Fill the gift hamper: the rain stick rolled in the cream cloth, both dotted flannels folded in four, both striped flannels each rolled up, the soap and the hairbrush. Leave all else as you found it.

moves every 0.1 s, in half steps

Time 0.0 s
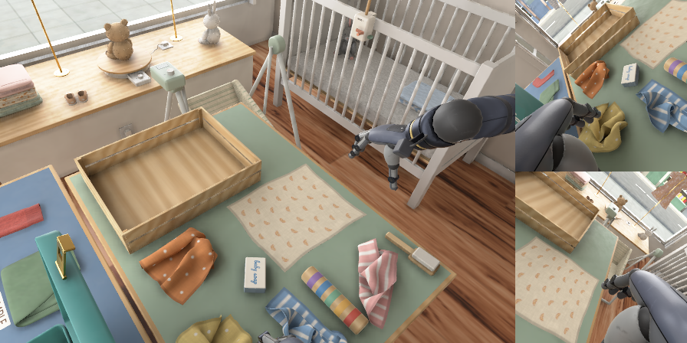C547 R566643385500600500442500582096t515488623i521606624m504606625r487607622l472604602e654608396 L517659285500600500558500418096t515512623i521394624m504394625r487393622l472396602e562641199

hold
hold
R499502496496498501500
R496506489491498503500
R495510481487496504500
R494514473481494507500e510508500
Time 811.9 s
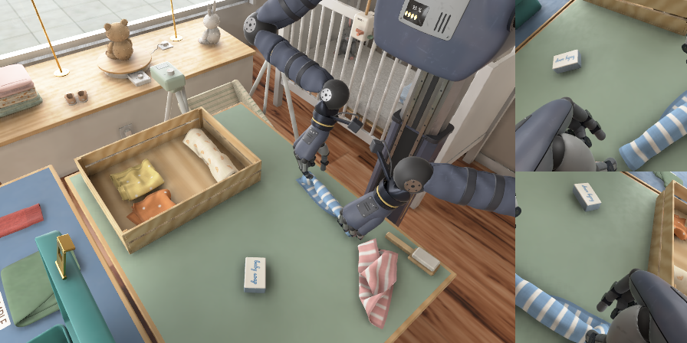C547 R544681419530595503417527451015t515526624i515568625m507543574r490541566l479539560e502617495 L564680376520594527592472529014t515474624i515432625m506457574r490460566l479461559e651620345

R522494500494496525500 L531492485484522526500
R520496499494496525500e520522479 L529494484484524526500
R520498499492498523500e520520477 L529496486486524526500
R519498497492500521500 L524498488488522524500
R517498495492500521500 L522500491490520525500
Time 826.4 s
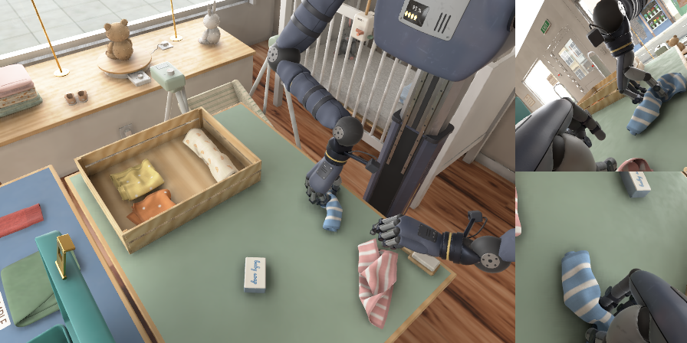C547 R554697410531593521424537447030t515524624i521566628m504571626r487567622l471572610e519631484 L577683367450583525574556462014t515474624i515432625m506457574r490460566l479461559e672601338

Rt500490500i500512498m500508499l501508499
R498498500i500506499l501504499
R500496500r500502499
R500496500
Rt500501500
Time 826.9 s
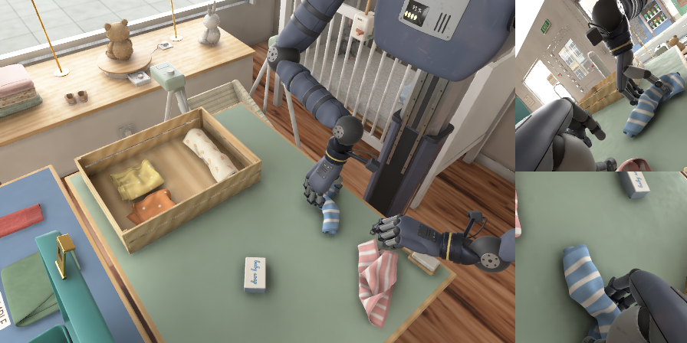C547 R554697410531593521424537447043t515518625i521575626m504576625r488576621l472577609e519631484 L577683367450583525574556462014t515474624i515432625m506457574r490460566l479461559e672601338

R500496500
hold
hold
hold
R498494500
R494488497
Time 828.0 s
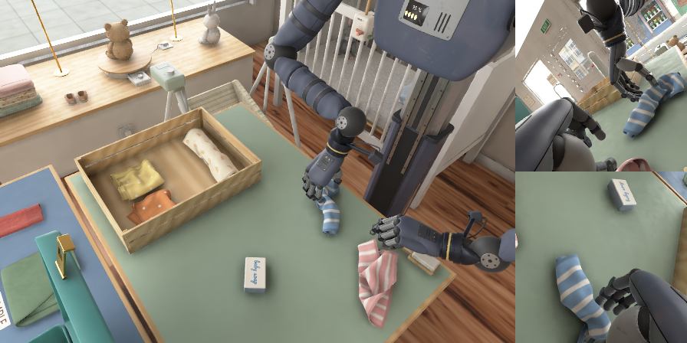C547 R552689409525595518422531445042t515518625i521576626m504576625r488576621l472578609e517630484 L577683367450583525574556462014t515474624i515432625m506457574r490460566l479461559e672601338

R499470508490500514500
R499472516487500516500
R500474524483500517500
R500474535478498521500
R500474538476498524500
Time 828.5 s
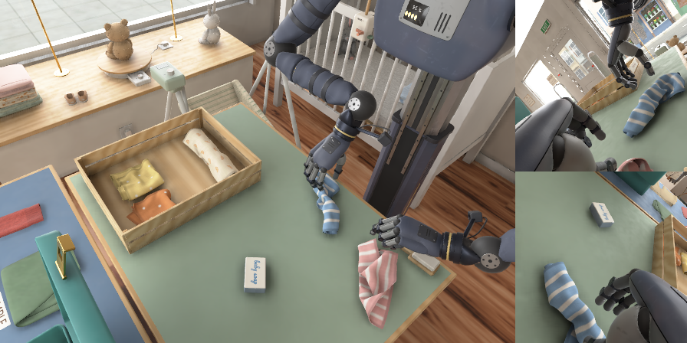C547 R551682413510599504419510442042t515519625i521576626m504576625r488576621l472578609e517629490 L577683367450583525574556462014t515474624i515432625m506457574r490460566l479461559e672601338

R503476541476498524500e499492542
R503480541478500523500e498492538
R502486535483500519500
R502492525486500514500
R502494512
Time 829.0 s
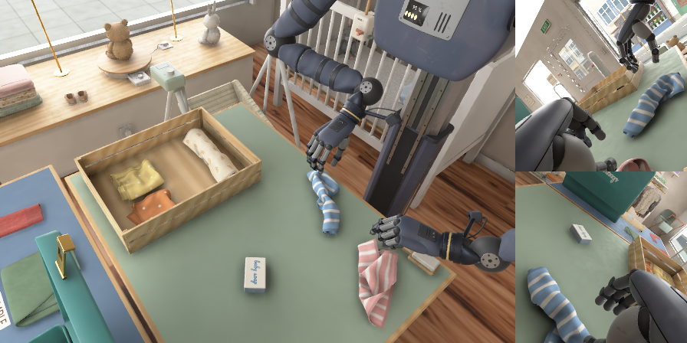C547 R551677421492599486420485442042t515519625i521576626m504576625r488576621l472578609e517628500 L577683367450583525574556462014t515474624i515432625m506457574r490460566l479461559e672601338

R499498506498500502500
hold
hold
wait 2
R500500498
hold
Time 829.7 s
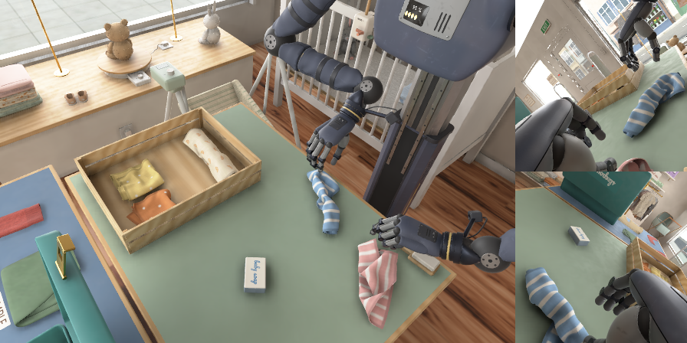C547 R551677422491598484420483442042t515519625i521576626m504576625r488576621l472578609e517627501 L577683367450583525574556462014t515474624i515432625m506457574r490460566l479461559e672601338

hold
hold
Rt500499500i500501500m500499500
Rt500493501i499509501m500491497r500494498l501499500
Rt500482501i497520501m501475479r500478488l503485497
Rt500474499i495524499m502470459r501467468l506469484
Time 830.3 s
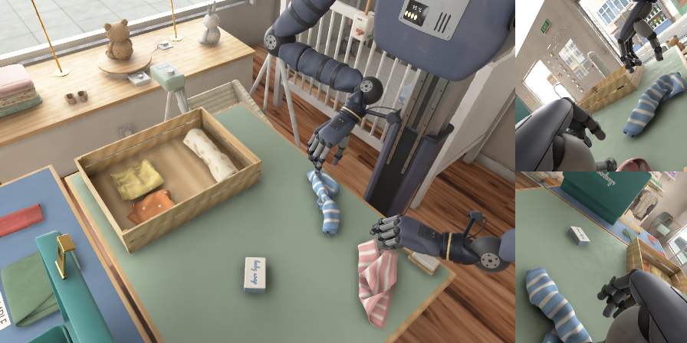C547 R551677422491598484420483442052t515506626i519591627m505556612r488560613l474567607e517627501 L577683367450583525574556462014t515474624i515432625m506457574r490460566l479461559e672601338

Rt500477497i495520496m501480459r502472454l506464462
Ri498510497m501493476r501489462l502479458
Ri499504499m501498491r500498479l501494470
Rm500500495r501500493
Rt500499500m500501496r501500498l501500496
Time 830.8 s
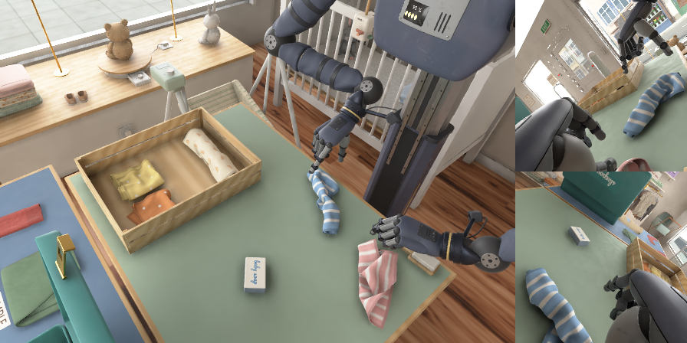C547 R551677422491598484420483442071t515488623i515605624m506543576r490540568l478539561e517627501 L577683367450583525574556462014t515474624i515432625m506457574r490460566l479461559e672601338

Rr501500498
hold
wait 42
Rt500510502i500489502 L495498505501496494500t500507500i500494500
R500502502498502498500t500517502i500482502 L488496510502492488500t500515500i500486500
R497504504499506496500t500515501 L483494515501488482500i500487500
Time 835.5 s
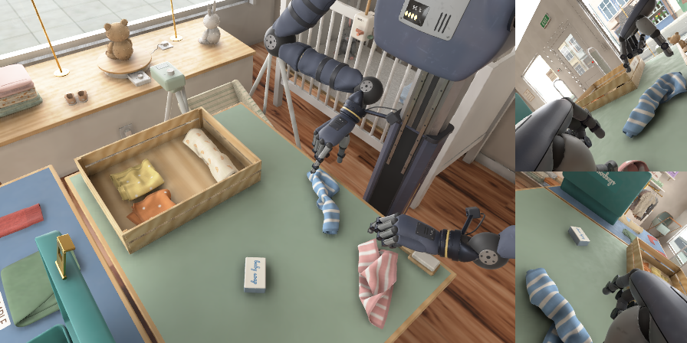C547 R551677422491598483420483442058t515497625i515595626m506544575r490540566l479539560e517627501 L576683368453585524577553465024t515480624i515426625m506456575r490460566l479461559e672601338

R495504505499508494500t500510500i500489500 L478494521502486478500
R495506505499508494500t500510500i500496500 L473494526502484474500
R497508506497510493500t500505500i500496500 L471494530502484474500
R495510503497510491500t500504500i500496500 L471496530502484474500
R495510503499510492500t500502500 L471496530502484474500
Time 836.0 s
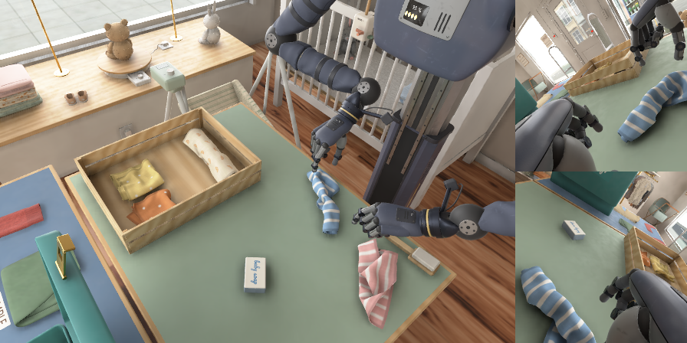C547 R550679423496598482415487450038t515510625i515583626m506544575r490540566l479539560e518627503 L570682375470593521591535478036t515488624i515418625m506456575r490460566l479461559e668602335

R495512505499512492500m500500499l500501499 L469498529502484474500
R495512505497512491500t500507499i500493499m500500497r500500498l500500498 L469500529504484476500
R493514505497514491500t500499500i500499500m500499500r499500500l500501500 L466502533504486476500e450524496
R493516503499514492500t500499500m500500501l500500501 L466506537504486476500e443528499
R493516503500516490500t500498500i500503500r500500501 L461510538504486478500
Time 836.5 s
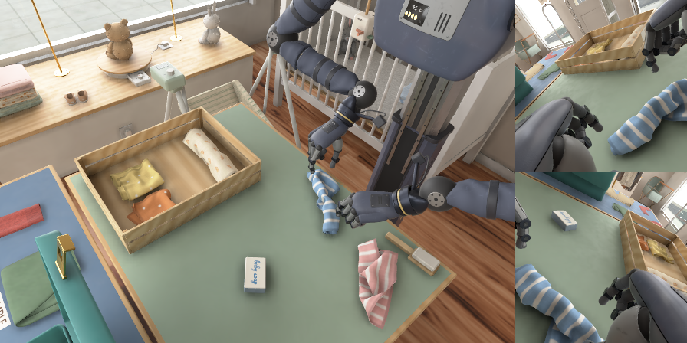C547 R549682424501598481409493459033t515513625i515579625m506543573r490540565l479539559e519628505 L563682382487597521598516490036t515489624i515418625m506456575r490460566l479461559e655608334

R493516503498516489500 L463516539506488479500
R495520503497514491500 L468520531505490483500
R496522501499510494500 L478522525502492488500
R498522500501506496500e501502494 L488524514501496494500
R500526500e499502494 L495526505500498498500
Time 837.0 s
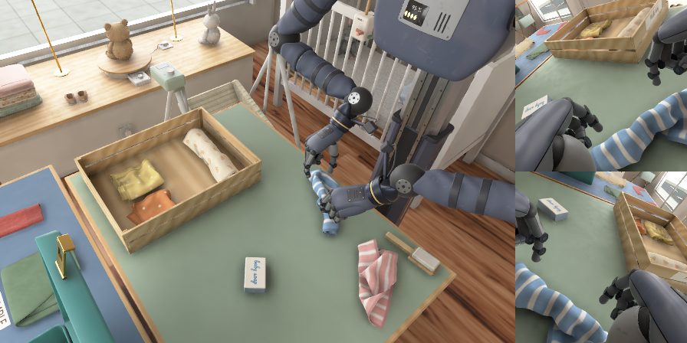C547 R547687425506598480405500470035t515513624i515581625m506544574r490540566l478539560e521628506 L555687391499597524600501500036t515489624i515418625m506456575r490460566l479461559e644616338

R500528500 L500530500
R500530500 L500532498
R500528500 L500528500
R500526500 L500524502
R500522500 L500522500
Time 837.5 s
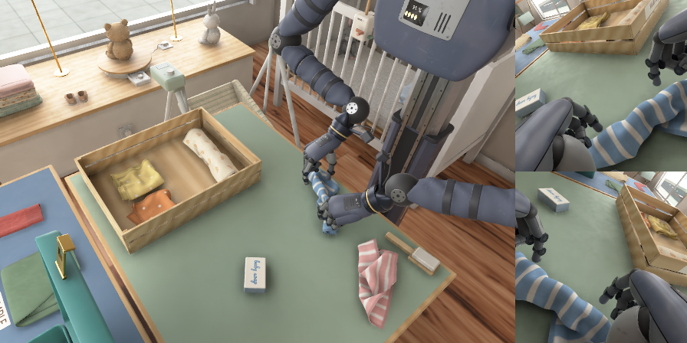C547 R547695425506598480404500471035t515513624i515581625m506544574r490540566l478539560e522629505 L555696391500597524600500501036t515489624i515418625m506456575r490460566l479461559e643619341

R500518500 L500518500
R502514500 L500516500
R500512500 L500512500
R500508500 L500508500
R500504500 L500504500
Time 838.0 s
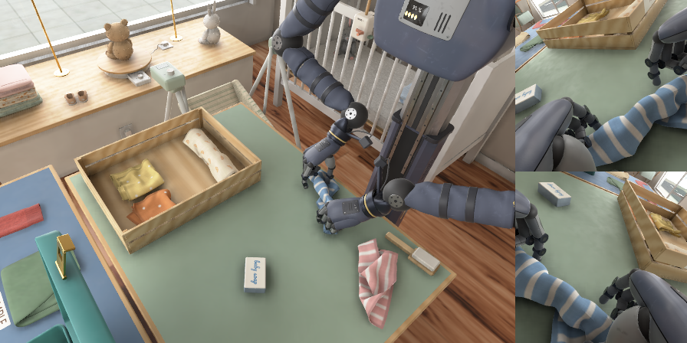C547 R547699425506598480404500471035t515513624i515581625m506544574r490540566l478539560e523630505 L555699391500597524600500501036t515489624i515418625m506456575r490460566l479461559e643620342

hold
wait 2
Rt500506500i500495500 Lt500494500i500505500
hold
Ri500495500 Lt500494500i500505500
Rt500504500i500496500 Lt500496500i500505500
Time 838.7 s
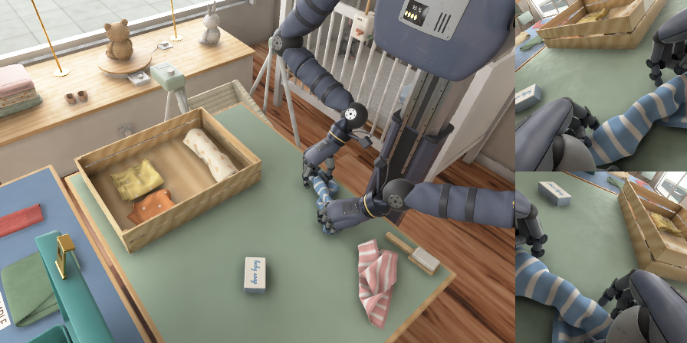C547 R547699425506598480404500471027t515518624i515576625m506544574r490540566l478539560e523630505 L555700391500597524600500501028t515483624i515423625m506456575r490460566l479461559e643620342

Rt500504500i500496500 Lt500497500
Rt500504500i500496500 Lt500497500i500504500
Rt500504500i500496500 Lt500497500i500504500
Rt500504500i500496500 Lt500496500i500504500
Rt500504500i500496500 Li500504500
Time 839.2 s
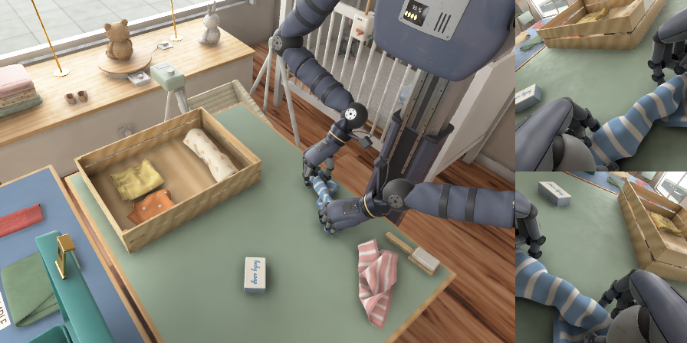C547 R547699425506598480404500471019t515523624i516570625m506544574r490540566l478539560e523630505 L555700391500597524600500501021t516478624i515429625m506457574r490460566l479461559e643620342

Rt500504500i499496500 Lt499496500i499504500
Rt500505500i499496500 Lt499496500i499504500
Rt500505500i500495500 Lt500496500i500504500
Rt500505500i501495500 Lt500496500i500505500
Rt500505500i501495500 Lt500496500i500505500
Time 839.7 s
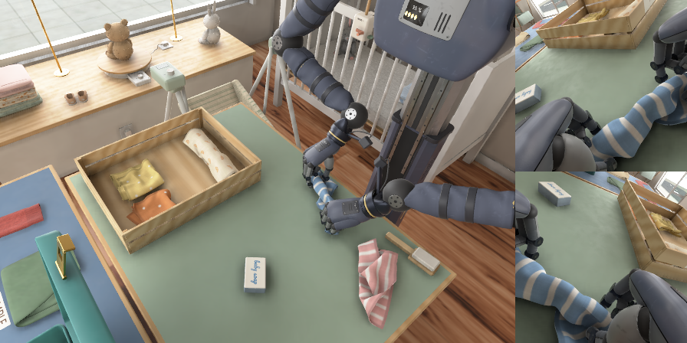C547 R547699425506598480404500471009t515530625i516564625m506544574r490540566l478539560e523630505 L555700391500597524600500501012t515473624i515434625m506457574r490460566l479461559e643620342

Rt500505500i500495500 Lt500496500i500505500
Rt500505500i500495500 Lt500496500i501505500
Rt499505500i500495500 Lt500496500i501505500
Rt500505500i501495500 Lt500496500i501505500
Rt500506500i501494500 Lt500495500i500506500
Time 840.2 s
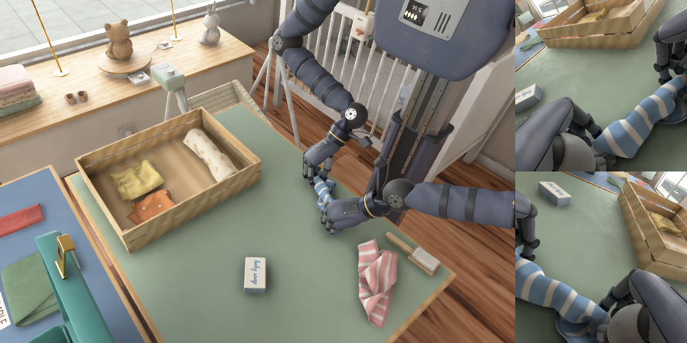C547 R547699425506598480404500471000t515537625i516557626m506544574r490540566l478539560e523630505 L555700391500597524600500501004t515468625i516441626m506456575r490460566l479461559e643620342

Rt500506500i501494500 Lt500495500i500506500
Rt500507500i501493499 Lt500495500i501507500
Rt500508499i501491498 Lt500494500i501508499
R500502500t500507498i501493498 Lt500493500i501509498
Rt501511496i502488496m500500498r500500499l501500499 Lt500494499i500505499
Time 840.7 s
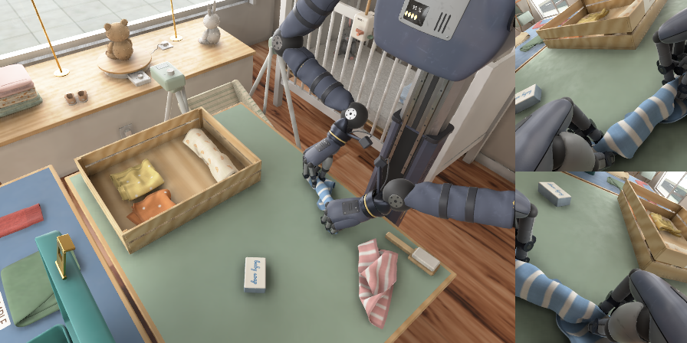C547 R547699425506598480404500471000t515538626i516555626m506544574r490540566l478539560e523630505 L555699391500597524600500501000t515465626i516446626m506456575r490460566l479461559e643620342

Rt501518494i503483494m500500497r500500497l501500497 Lt501490497i502509497m500500499r500500499
Rt501520494i503482494m500500497 Lt501486495i502513495m501500497r500500497l500500498
Rm500500497r500500497l501500497 L498502500t502483494i503516494
R500500500m500500497r500500497l501500497 Lm500500497r500500497l501500497
Ri493487495m500500497r500500497 Lm500500497r500500497
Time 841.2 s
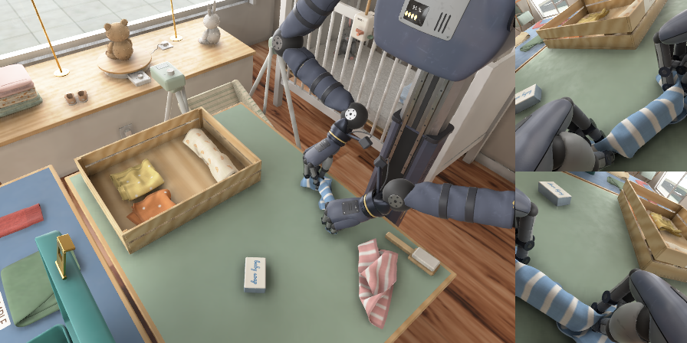C547 R547700425506598480404500471000t511543625i527548625m506544570r490540562l479539556e523630505 L555699391500597524600500501000t516464625i518447626m507456571r490460563l479461557e643620342

Rm500500497r500500497l500500498 Lt501484495m500500497r500500497l501499498
Rt507513496i496487494m500500497r500500497l500500498 Lm500500497r500500497l500500498
Rm500500497l500500498 L498502500m500500497r500500497l500500498
Rr500501498l500501498 Lm500500497l500500498
Ri502485494m500500497 L498502500m500500497r500499498l500499498
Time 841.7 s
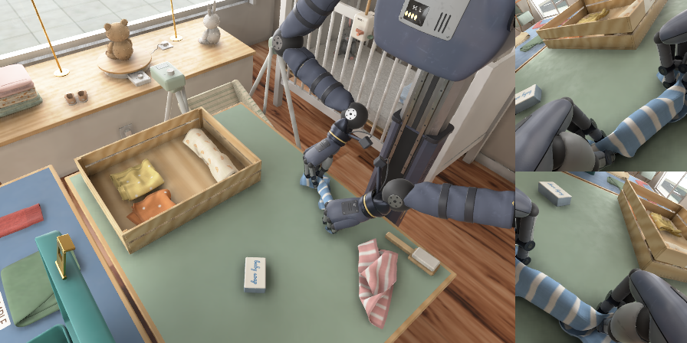C547 R547699425506598480404500471000t505544624i518552626m506544566r491540558l479540553e523630505 L555699391500597524600500501000t516464626i518447626m506456566r490460559l479460554e643620342

L498502500m500500497r500499498l500499498
Rm500500497r499501499l500501499 Lm500499498
L498502500m500499498r499499499l500499499
Rr499501499l500501499 Ll500499499
Rr500502499 L498502500r500498499
R500502500 L498502500
L498502500
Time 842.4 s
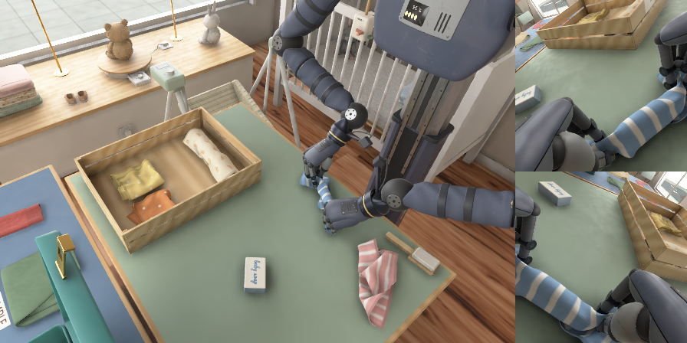C547 R547700425506598480404500471000t504544624i517552626m506545564r490543556l478541551e523630505 L554699391500597524600500501000t516464626i518447626m506455563r490457556l478458551e642620342

L498502500
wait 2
R500498500t512515496i503482493 L498498500t500482494i501518493
R500492500498500502500 L498494500t501481494
R498488500t512516495e492496499 L500488498500496502500
R498484500498498502500 L500484498501494504500t501481493
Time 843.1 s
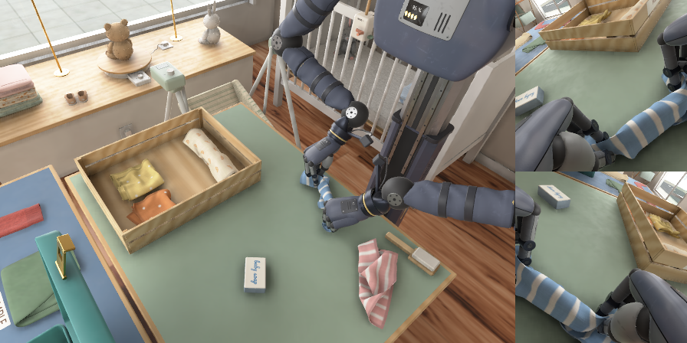C547 R547698425506598479404499471000t504543624i517551625m506545563r490543556l478541551e523630505 L554698391498597524600501502000t516464626i522450626m506455563r490457556l478458551e643620342

R496480499497496504500 L502482498501494504500t501480493i498516493
R494478499497496504500 L500480498499494504500
R494478497497496504500 L502478498499492504500t502480493
R492478497497496504500 L501478496499490504500
R492478497497496504500 L503480496499488504500
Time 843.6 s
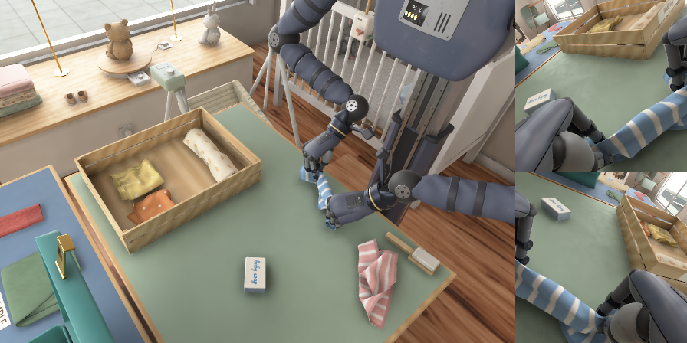C547 R546692424503597477406495467000t504543624i517551625m506545563r490543556l478541551e520628506 L554692390493597524599505510000t513463625i516449626m506455563r490457556l478458551e648620344

R493478495497496504500 L503478496499488504500
R491480494497494504500 L503478496499486504500
R489480494497494506500 L501478496499484506500
R489478494497492506500 L501480494499482506500
R487478492497492504500 L503478494497480506500
